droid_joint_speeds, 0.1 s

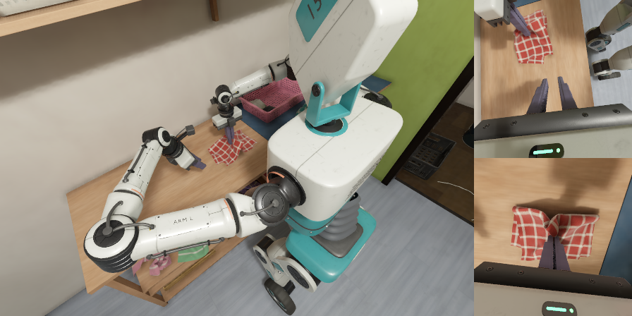R joints 101 5 -110 72 -73 76 70, 509 -3 50, 0 0 -100, -13 -99 0, 3. L joints 123 69 -120 116 116 -64 -54, 423 218 141, 11 -43 -89, -99 3 -14, 24. Torso joints 301. Base. Camera -118 419 773, 54 -38 -75, -66 -75 -9

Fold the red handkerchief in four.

[0.11, 0.01, 0.07, -0.01, 0.07, 0.12, -0.02, 1.00, 0.00, 0.00, 0.00, 0.00, 0.00, 0.00, 0.00, 0.81, 0.000, 0.000, 0.000, 0.00]
